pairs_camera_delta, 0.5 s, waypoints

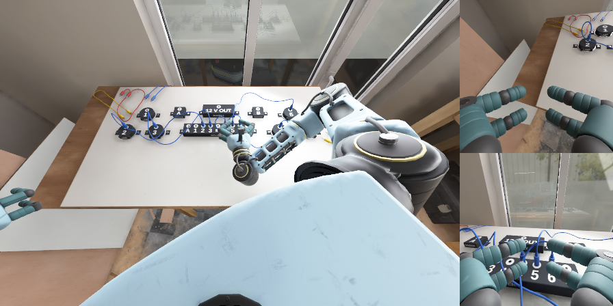R 17 -121 595, -15 -84 51, 99 -14 7, 25, tips 19 -21 109, 19 21 109, -19 21 109, -19 -21 109. L -546 109 387, -40 -30 87, 92 -17 36, 26, tips 19 21 109, 19 -21 109, -19 -21 109, -19 21 109. Base. Head -30 61. Camera 575, 0 -48 -88

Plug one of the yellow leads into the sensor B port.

R: position x=-54 y=-46 z=-9 rotation rx=-8.4 ry=-8.0 rz=+5.6 thumb thumb_x=+0 thumb_y=+0 thumb_z=+0 index index_x=+0 index_y=+0 index_z=+0 middle middle_x=+0 middle_y=+0 middle_z=+0 ring ring_x=+0 ring_y=+0 ring_z=+0 | L: position x=+0 y=+0 z=+0 grip=-1 thumb thumb_x=+0 thumb_y=+0 thumb_z=+0 index index_x=+0 index_y=+0 index_z=+0 middle middle_x=+0 middle_y=+0 middle_z=+0 ring ring_x=+0 ring_y=+1 ring_z=+0 | base forward=+0 left=+0 turn_left=+0.0 | head pan=+0.1 tilt=+0.0
